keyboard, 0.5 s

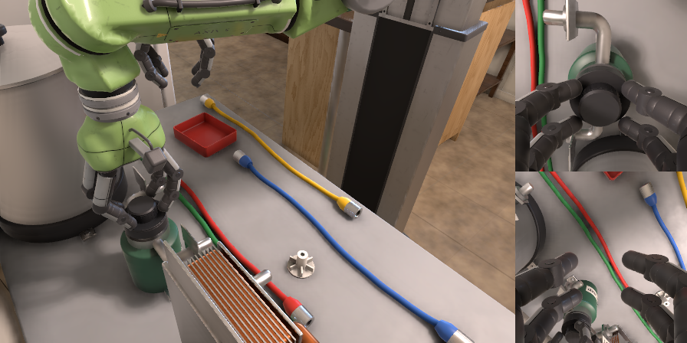R -121 264 551, 0 100 0, 99 0 12, 37, tips 18 -27 147, 18 26 147, -18 26 147, -18 -26 147. L -155 362 357, 0 100 0, -76 0 -65, 33, tips 19 25 146, 18 -24 147, -18 -25 147, -18 24 147. Base. Camera 1275, 1 65 76, 100 -1 0

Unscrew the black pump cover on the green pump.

L> e55
